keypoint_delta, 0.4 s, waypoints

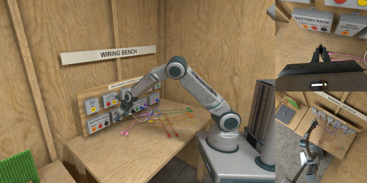R -172 516 974, -51 82 26, 47 1 88, 12. Base. Camera 658, -2 31 95, 100 5 0

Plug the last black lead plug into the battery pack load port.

R441540507523499548521499521 B500500500
